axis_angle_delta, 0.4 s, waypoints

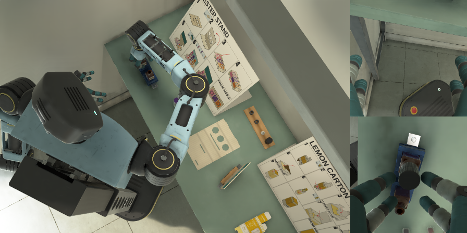R 462 52 901, -1 -1 -100, 92 -38 -1, 30, tips 18 -23 131, 19 23 131, -19 23 131, -19 -23 131. L 290 211 808, 55 -54 -64, -55 -81 21, 112, tips 19 66 131, 19 -66 131, -19 -66 131, -19 66 131. Base. Camera 5 -304 2177, 22 10 -97, 43 -90 0

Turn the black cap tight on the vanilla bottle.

right position: 1.9 0.2 0.0; rotation: 0.00 0.00 1.00 61.1; gripper: 3.1; thumb: 0.0 0.0 0.0; index: 0.0 0.1 0.0; middle: 0.0 -0.1 0.0; ring: 0.0 0.1 -0.1
left position: 0.0 0.0 0.0; rotation: 0.05 0.12 -0.99 0.6
base: 0.0 0.0 0.0
